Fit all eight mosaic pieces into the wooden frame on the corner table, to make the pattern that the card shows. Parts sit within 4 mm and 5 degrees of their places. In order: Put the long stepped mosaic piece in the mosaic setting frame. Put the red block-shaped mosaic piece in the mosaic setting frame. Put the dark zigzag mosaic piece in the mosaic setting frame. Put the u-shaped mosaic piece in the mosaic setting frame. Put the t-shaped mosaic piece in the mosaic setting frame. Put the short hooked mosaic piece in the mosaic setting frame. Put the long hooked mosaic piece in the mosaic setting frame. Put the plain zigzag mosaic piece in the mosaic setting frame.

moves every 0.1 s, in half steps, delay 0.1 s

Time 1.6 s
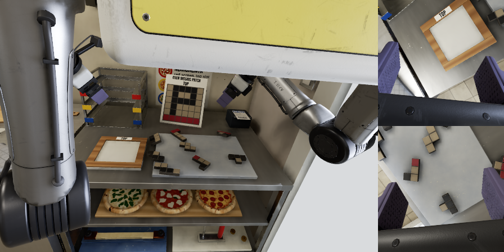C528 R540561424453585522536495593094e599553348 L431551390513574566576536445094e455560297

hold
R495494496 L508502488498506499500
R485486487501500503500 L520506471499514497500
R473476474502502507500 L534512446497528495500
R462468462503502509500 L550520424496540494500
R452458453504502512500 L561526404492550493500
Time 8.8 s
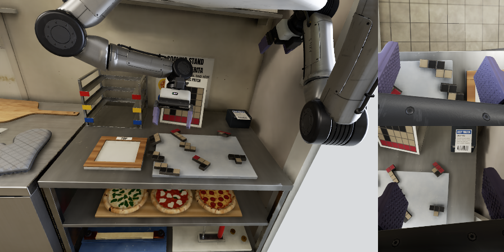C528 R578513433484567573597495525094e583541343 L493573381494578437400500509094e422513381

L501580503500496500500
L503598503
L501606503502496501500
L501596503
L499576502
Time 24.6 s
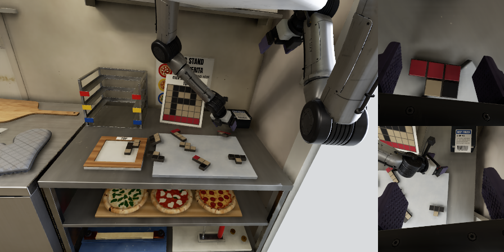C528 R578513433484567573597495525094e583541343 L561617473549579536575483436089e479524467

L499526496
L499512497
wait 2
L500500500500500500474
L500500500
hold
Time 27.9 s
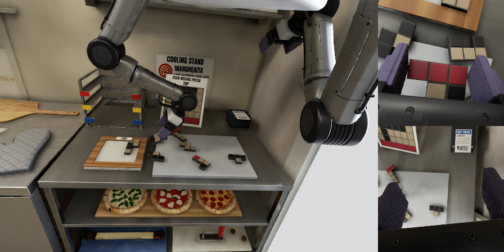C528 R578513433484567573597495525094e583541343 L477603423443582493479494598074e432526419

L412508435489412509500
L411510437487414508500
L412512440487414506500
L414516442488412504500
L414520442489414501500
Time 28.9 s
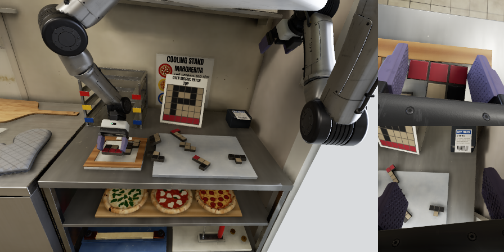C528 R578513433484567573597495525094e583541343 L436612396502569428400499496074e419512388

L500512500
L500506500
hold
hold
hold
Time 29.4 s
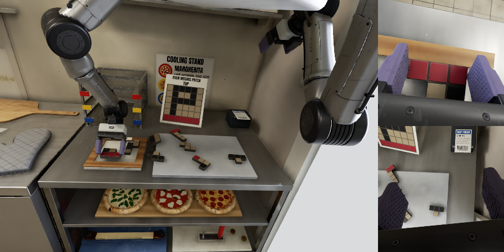C528 R578513433484567573597495525094e583541343 L435615395504569428400499493074e420513388

L500502500
L500506500499500497500
L502508501
L502508501
L500508500
L500508500
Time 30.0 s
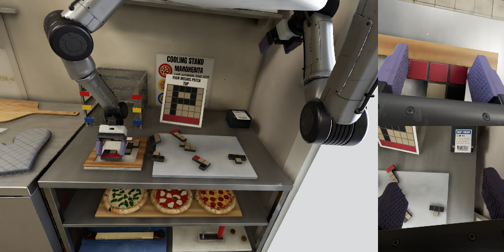C528 R578513433484567573597495525094e583541343 L436617395505569428400500493074e421514389

L500508500
L500508500
L499508497
L501510498
L501508498
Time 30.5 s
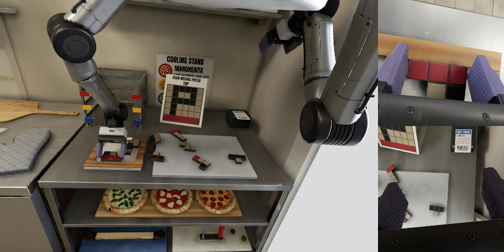C528 R578513433484567573597495525094e583541343 L435619395505569428400500493074e422516390

hold
L500500500
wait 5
L498500499500500500510
L498500499500498500509
hold
hold
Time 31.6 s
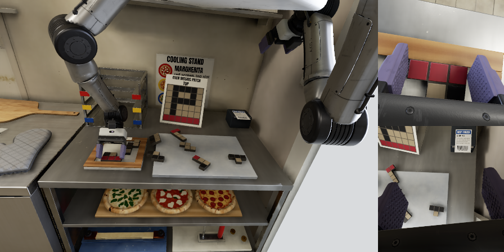C528 R578513433484567573597495525094e583541343 L435620395506569428400501492075e423516390

hold
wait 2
L502488501500502500500
L504470501500506500500
L511454504502522501500
L524448510504542501460
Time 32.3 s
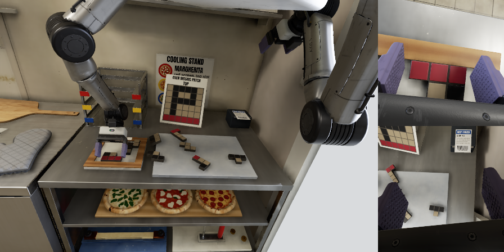C528 R578513433484567573597495525094e583541343 L436617395505569428400500494083e421515389

L541454516504562499460
L548464520505576497460
L553474524505584497500
L555482526505586497460
L554488528506584496466
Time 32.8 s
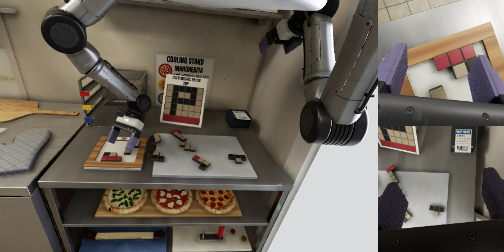C528 R578513433484567573597495525094e583541343 L445607399467572439412500548072e417512396

L554492528504584495500
L553498530502584494500
L557504531502584494500
L551508529502576494500
L543512523502562494500
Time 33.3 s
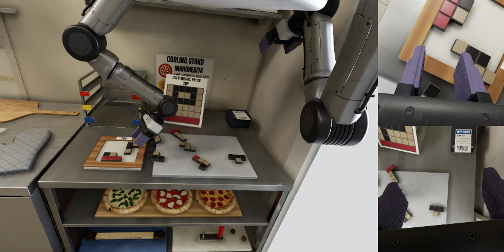C528 R578513433484567573597495525094e583541343 L459605406438576480469500595038e424520410

L529514516501544496500
L520514511501528498500
L511514506500514500500
L506512502500506500500
hold
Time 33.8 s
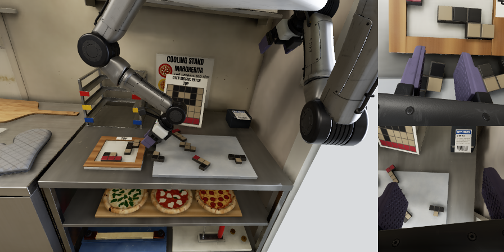C528 R578513433484567573597495525094e583541343 L467608410437578504505500600038e430525415

hold
hold
L500516500
L499532502
L499542502500502500500
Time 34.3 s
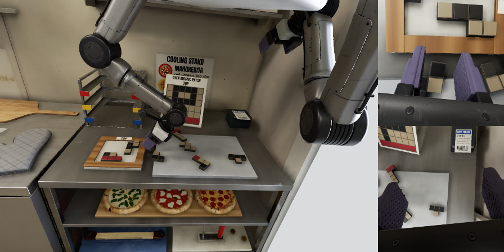C528 R578513433484567573597495525094e583541343 L467611410437577504506500600038e431526415

L500542500
L500534500
L500522500
L502510501
hold
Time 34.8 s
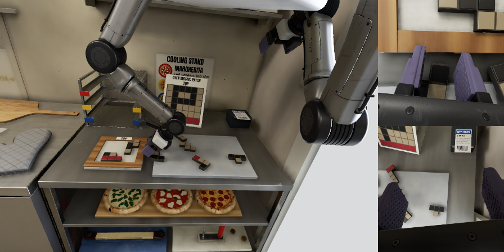C528 R578513433484567573597495525094e583541343 L467620411437578505507500600038e436529414

hold
L500500500500500500475
hold
hold
hold
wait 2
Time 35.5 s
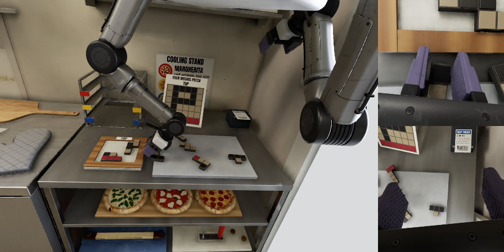C528 R578513433484567573597495525094e583541343 L467620411437578505507500600026e436529414

hold
hold
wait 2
L497480501
L491460501
L463446509500496500500
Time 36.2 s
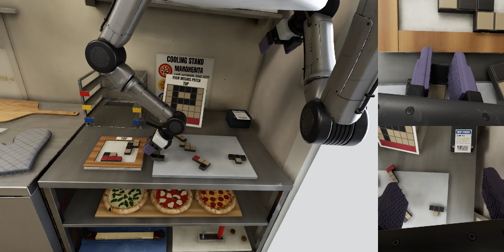C528 R578513433484567573597495525094e583541343 L467617411437578505507500600023e435529414

L433444518500492500500
L401456527500490500500
L384474532500490500500
L376494533500490500500
L377506534500490500500
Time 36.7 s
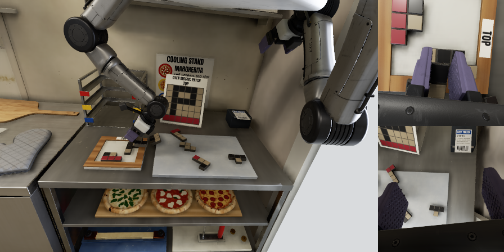C528 R578513433484567573597495525094e583541343 L446607416437578500500500600023e419515420

L391522530499490502500
L412532524500492500500
L447534514500494500500
L473528506
L495522503
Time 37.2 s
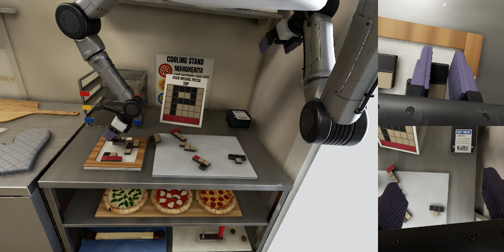C528 R578513433484567573597495525094e583541343 L423613423437577496493500600023e412506425

L500514500
hold
L500502500
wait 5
L502504501
L502508501
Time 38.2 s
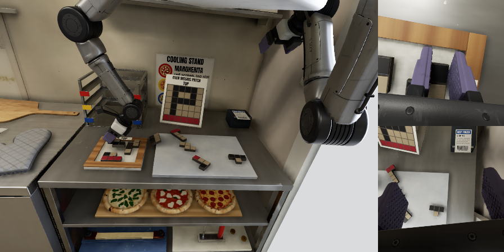C528 R578513433484567573597495525094e583541343 L423616423437577496493500600023e413508424

L502510501
L500508500
L500508500
L500508500
L500510500
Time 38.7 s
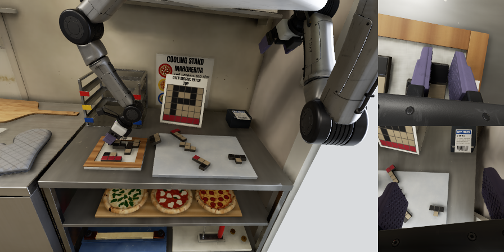C528 R578513433484567573597495525094e583541343 L423618423437577496493500600023e415510423

L502510501
L502510501
L500508500
hold
L500500500
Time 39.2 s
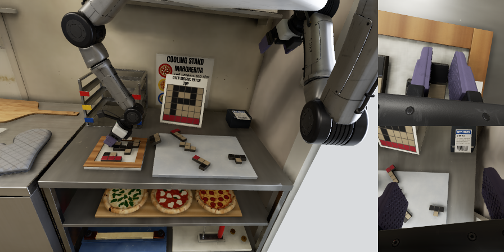C528 R578513433484567573597495525094e583541343 L423621423437577495493500600023e416512423

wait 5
L500500500500500500510
L500500500500500500509
hold
hold
L500496500
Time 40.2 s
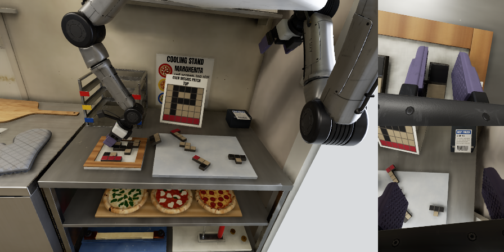C528 R578513433484567573597495525094e583541343 L423621423437577496493500600032e416512423

L502480501500506500500
L507462504500514500500
L519454513501536503500
L534458519503560503540
L546466526503578503540
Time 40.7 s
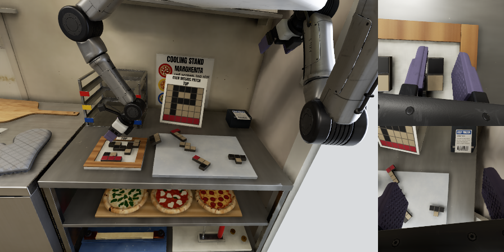C528 R578513433484567573597495525094e583541343 L426613425436577507510499599032e414508425

L552472528505588504540
L555478531507592504540
L558482527507592504540
L558486527506592502534
L559488526506592500500
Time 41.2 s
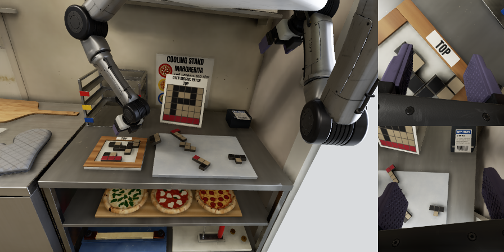C528 R578513433484567573597495525094e583541343 L438607431455574550572497569064e415508431

L560490524506592500500
L560492522507592498500
L558494521508592496500
L558496521506592496500
L560498517506592496500
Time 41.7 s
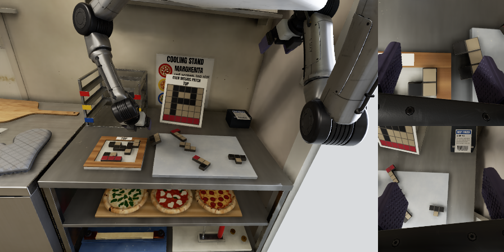C528 R578513433484567573597495525094e583541343 L455604437514570570599495486089e417506439

L560500517504592495500
L558504515502592494500
L556506514502590494500
L549508512502580494500
L539512509500568494500
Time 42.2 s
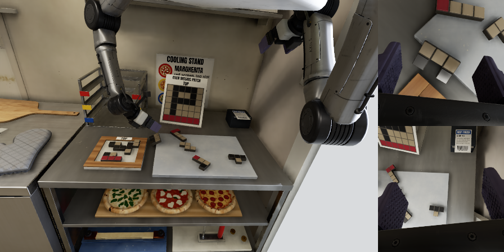C528 R578513433484567573597495525094e583541343 L470605441564566540557493418089e420502452

L527512507499550496500
L519512506499532497500
L510510503498516499500
L506510502498508499500
hold
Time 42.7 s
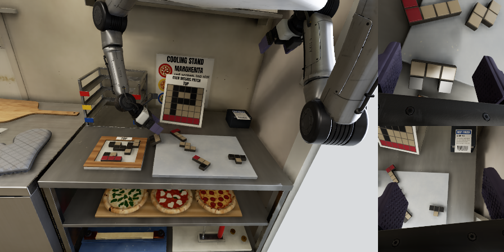C528 R578513433484567573597495525094e583541343 L476608442575564516527491404089e424502459

hold
hold
L498514499502500501500
L498530499503500499500
L501542498
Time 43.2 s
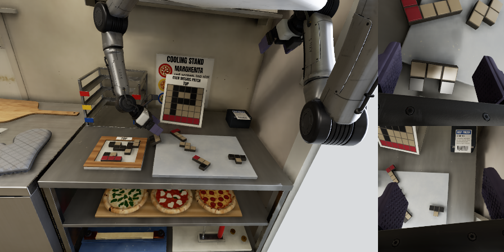C528 R578513433484567573597495525094e583541343 L476609442575564515527492404089e425503459

L504542501501500498500
L506534502
L506522500
L502512501
L502504501
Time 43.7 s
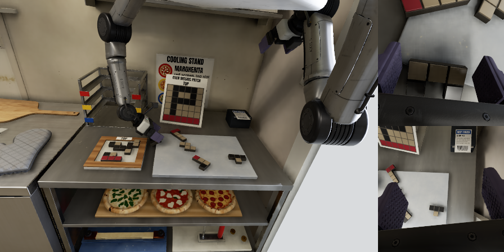C528 R578513433484567573597495525094e583541343 L477618442576563516526492404089e429511455

hold
L500500500500500500474
hold
hold
hold
